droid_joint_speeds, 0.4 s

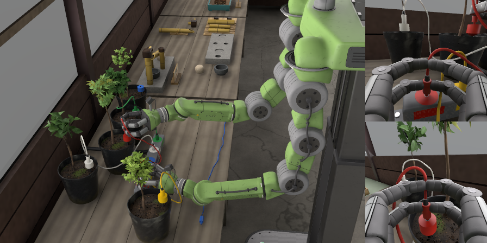R joints -12 5 24 70 78 -28 31, 710 37 1024, 82 57 0, 57 -82 -6, 0, tips 18 -6 132, 18 5 132, -18 11 129, -18 -11 129. L joints 6 -8 4 85 124 -25 -23, 624 169 905, 97 -23 4, -23 -97 0, 0, tips 18 8 131, 18 -3 133, -18 -9 131, -18 13 131. Torso joints 726. Base. Camera 237 1350 1969, 15 -81 -56, -99 -15 -4

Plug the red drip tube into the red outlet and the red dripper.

[0.00, 0.03, -0.06, -0.01, 0.08, 0.01, -0.09, 1.00, 0.000, 0.000, 0.000, 0.000, 0.000, 0.000, 0.000, 0.000, 0.000, 0.000, 0.000, 0.000, 0.00, 0.04, -0.04, -0.04, 0.09, -0.03, -0.08, 1.00, 0.000, 0.000, 0.000, 0.000, 0.000, 0.000, 0.000, 0.000, 0.000, 0.000, 0.000, 0.000, -0.001, 0.000, 0.000, 0.000]
